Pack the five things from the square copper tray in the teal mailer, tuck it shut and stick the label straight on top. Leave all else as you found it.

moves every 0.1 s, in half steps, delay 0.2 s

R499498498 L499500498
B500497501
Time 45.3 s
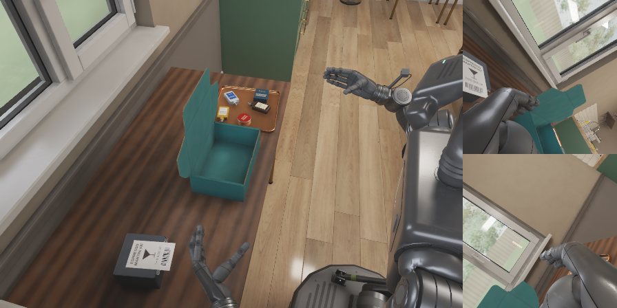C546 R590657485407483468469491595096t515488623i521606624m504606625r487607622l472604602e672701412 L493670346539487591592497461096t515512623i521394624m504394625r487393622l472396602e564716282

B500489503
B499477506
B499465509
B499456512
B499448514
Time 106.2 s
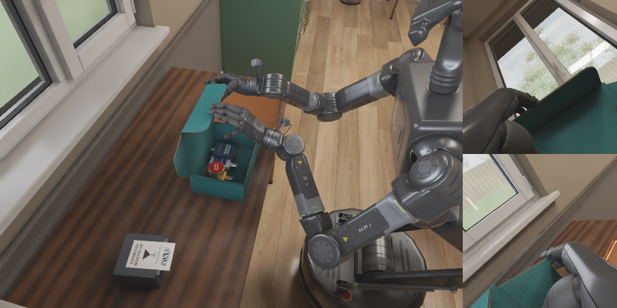C546 R484667487410534474473500596096t516489623i521606624m504606626r487607622l472601604e595697499 L494663439409534525533594491096t515512623i521397625m504394626r487395622l472396602e567704356

R525498498 L516516495487500458500i499506502e480486518
R519498500 L508510497489500457500i499505502e475482528
L500510500489500457500i499504501e465474528
R504498499 L497508502490500459500e450460519
L494508502490500463500i500501500e451458516
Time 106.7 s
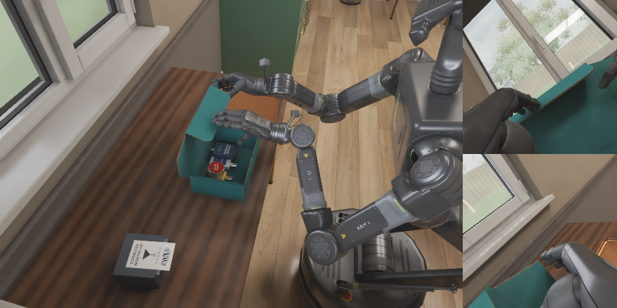C546 R490667487409534476474500597096t515487623i521606624m504606626r487607622l472601604e598699499 L498668438427565521562576483096t515512623i521399626m504394626r487393621l472396602e562701360

L496504501491500472500i500499500e462464511
L509482496497500492500i500496499m500501500
L522456490503500512500i500494498
L520434480509500528500i501495498m500503500e494494480
L506422470512498533500m500501500e492490469
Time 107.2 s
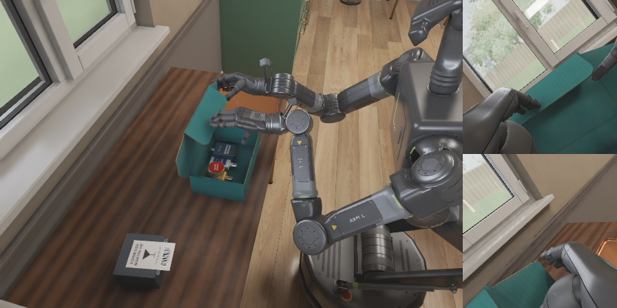C546 R490667487409534476474500597096t515488623i521606624m504606626r487607622l472601604e598699499 L500666437436575518572566480096t515512623i521398625m504393625r487393621l472396602e555694361

L491428458523494523500i500496499e496494469
L482442452533492510500m500499500
R502500499500502500500 L479460454538490496500
L480474458539490491500
L479484461539490486500
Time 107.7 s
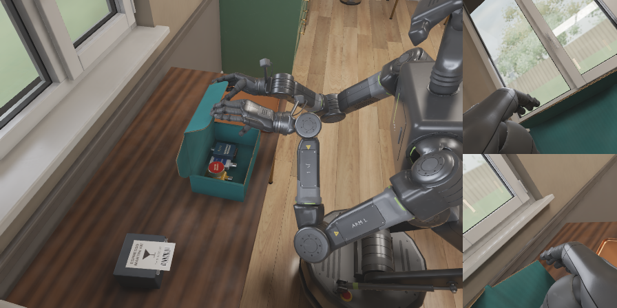C546 R490667487409534476475500597096t515488623i521606624m504606626r487607622l472601604e598699499 L497650428425560528563578499096t515512623i521395625m504394625r487393621l472396602e555694356

L479490461537490487500
L477494462536492486500e511512502
L475498462538492485500e513512501
L475502462538490485500e515512505
L475504462539490486500e517514508
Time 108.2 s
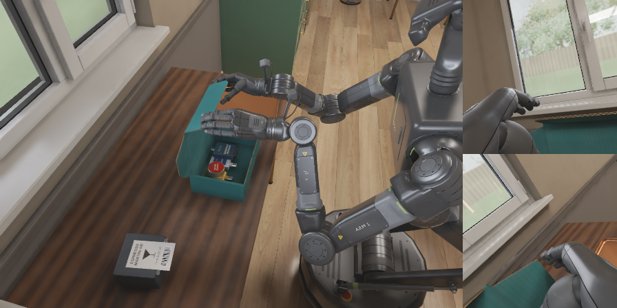C546 R490667487409534477475500597096t515488623i521606624m504606626r487607622l472601604e597699499 L491648419430558542571565528096t515512623i521395625m504393625r487393621l472396602e558697357

L476508463536490486500e512512500
L473510463536490486500e508508497
L470512465536490486500e510510501
L469518468539490486500e513512506
L466526474539490486500e509508492
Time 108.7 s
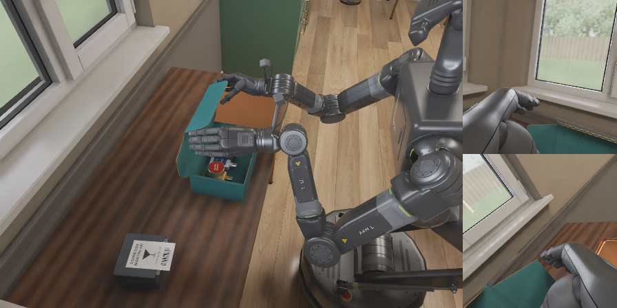C546 R490667487409534477475500597096t515488623i521606624m504606626r487607622l472601604e597699499 L484650410433551555574542552096t515512623i521395625m504393625r487393621l472396602e561700357

L464532478538490485500e509506489
L457544483536492486500e516510502
L453552488536492486500e517512503
L453560498533492488500e511508498
L456556503527492490500e508506502
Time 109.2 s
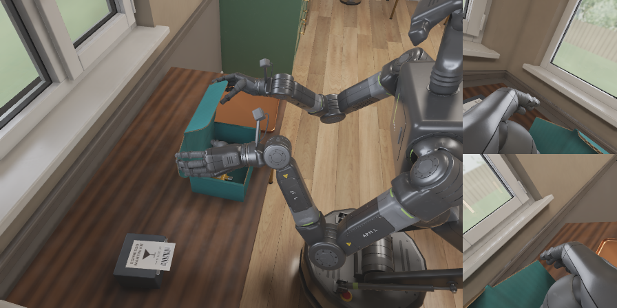C546 R490667487409534477475500597096t515488623i521606624m504606626r487607622l472601604e597699499 L474660405435540565573512567096t515512623i521395625m504393625r487393621l472396602e564703357

L473536503516496495500
L491512501508498497500
hold
hold
hold
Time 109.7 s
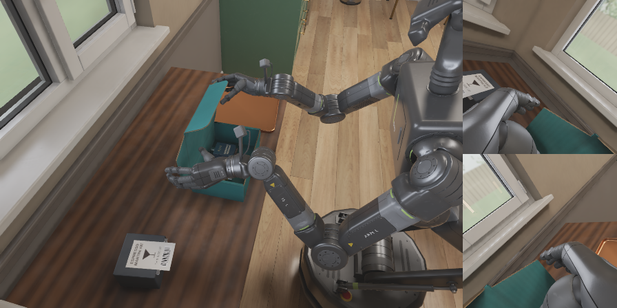C546 R490667487409534477475500597096t515488623i521606624m504606626r487607622l472601604e597699499 L467667406434534567571499570096t515512623i521395625m504393625r487393621l472396602e566704357

hold
hold
L501496502
hold
hold
L503498501
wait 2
R499496484 L510496515e494496494
R498496468500498500500 L517496529e491494494
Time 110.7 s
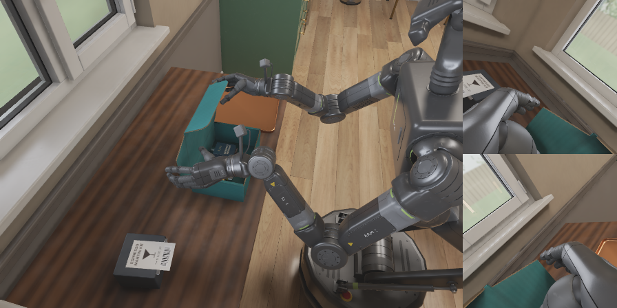C546 R490667487409534477475500597096t515488623i521606624m504606626r487607622l472601604e597699499 L467667406434534567571499570096t515512623i521395625m504393625r487393621l472396602e566704358

R504498462 L523496531e494496499
R513498470 L525498520
R525498472 L535498513500500500500
R532498469i500493503e511508498 L543498510i501505502
R538498463i500490504r500499500e511506505 L551498512i501507503
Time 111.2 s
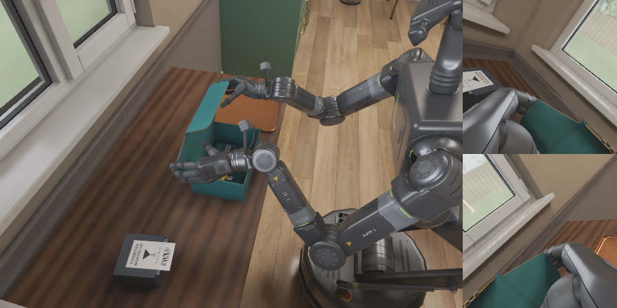C546 R491667481409534477475500597096t515488623i521612621m504606626r487608622l472601604e597700495 L472667411434534566571499571096t515512623i520389622m504393625r487393621l472396602e566704357

R542498455500494500500i501489505r500498500e512506504 L559498516500506500500i501509504
R544500450500486500500i501488505e518510505 L562498521500514500500i501510504
R541502449500476500500i500489504 L560500522500524500500i501510504
R533502452500466500500i500491503 L553502525500534500500
R525500457500460500500 L543500525500540500500i500506502e505496446
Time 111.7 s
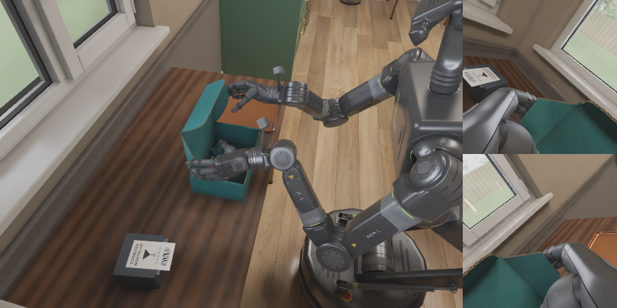C546 R501667472410534472471500596096t515487623i522606624m504606626r487606622l472601604e601702497 L485667413437534569574500567096t515512623i521393624m504393625r487393621l472396602e572707355

R517498465500462500500 L534498526500540500500
R511498469500468500500i499498501 L525496524500532500500
R506496480500480500500i499499500 L515498516500520500500i500502501
R503496491 Li500501500
Ri501500500
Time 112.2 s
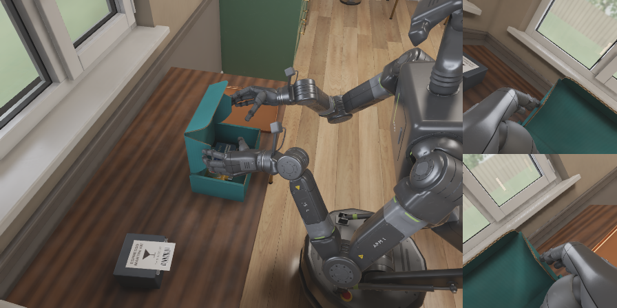C546 R506667462422534448445500583096t515487623i521602625m504606626r487606622l472601604e605702503 L494667420459534585590499544096t515512623i521398625m504393625r487393621l472396602e572706346

Ri501502500 Li500499500
Ri501503499 Li500497499
R504498517502492499500t500505502i501496500m500494500r500494500l500494503 L501496497i500496499
R506498549506480498500t500511502i501489501m500489500r500489500l500489505e529468577 L498496494500502500500i501497499
R506496578508468497500t499511501i501486501m500489500r500488500l500489504 L497498488i501497499
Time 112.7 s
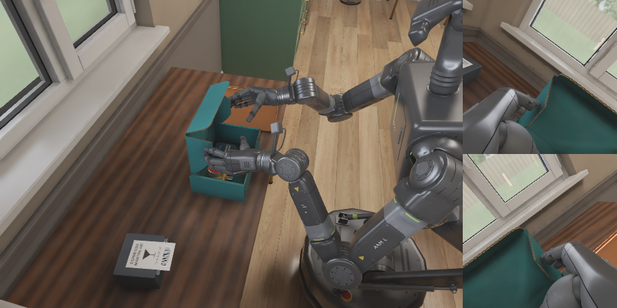C546 R506667461423534446443500582096t515488623i520604625m504606626r487606622l472601604e606701505 L495667420461534585591499542096t515512623i521397625m504393625r487393621l472396602e572706345

R502494590509462496500t499512500i500488500m500489500r500488500l500489502 L495498484500504500500
R493490588509462496500t500510500i500504500m500489500r500488500l500494501 L493498483498504501500
R481490584509462496500t500511500m500488500r500488500l500495500 L492498484498504501500
R466490580508460494500t500511500m500489500r500495500l500496500 L495498489500504500500
R453490574508460494500t500501500i500495500m500501500r500501500l500504500
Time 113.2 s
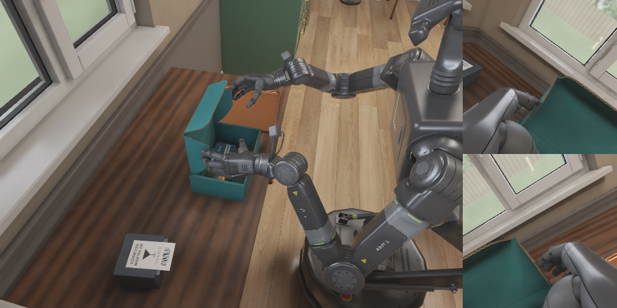C546 R506667480442541430422497562071t515506625i521595626m504587626r487586622l472585609e616684531 L493667417463535586592500540096t515512623i521393624m504393625r487393621l472396602e572705341

R445488562508462494500t500505499i500489500m500501499r500501500l500503500 L502498499i500501500
R443490545509462496500t500502500i500498500m500497500r500496500l500497500
R449490521509460496500t500504500i500497500m500495500l500496500 Li500502501
R458490501509460496500i500492500l500497500
R467490483509460496500t500501500
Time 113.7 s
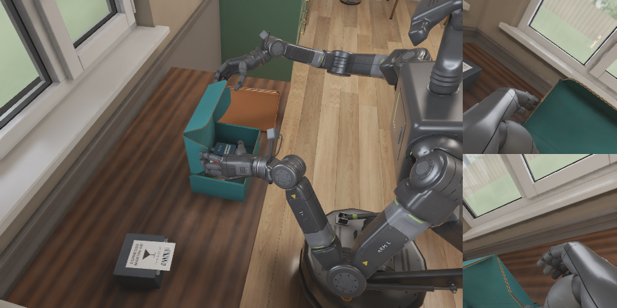C546 R494665495470549418406497533057t515514624i521591626m504581625r487581622l472582610e603670534 L493667416464535587592500539096t515512623i521393623m504393625r487393621l472396602e572704340

R475492466512462497500i500491500 Li500503501
R481492453511466498500t500505500i500502500m500498500 L501498502
R485492445508472497500t500500499i500499500m500499500 L502496506500502500500
R488494438505480497500t500499500i500497500 L502494511500504500500
R491496439503490498500 L503494515500506500500
